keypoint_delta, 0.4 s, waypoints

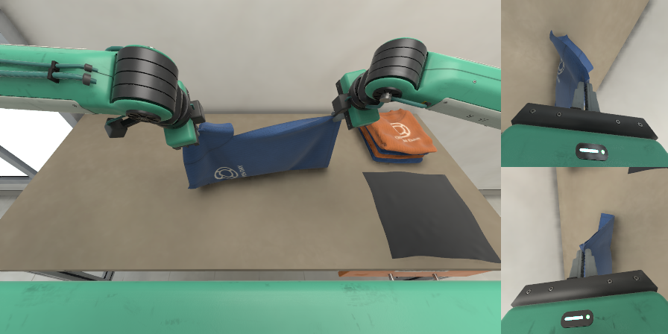R 229 334 431, 0 84 55, 23 53 -81, 4. L -132 317 353, 0 84 54, -22 -52 82, 4. Base. Head 0 52. Camera 1407, 0 79 61, 100 0 0

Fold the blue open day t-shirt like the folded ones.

R515544462500504496501507487 L514532469500504496501507487 B500500500
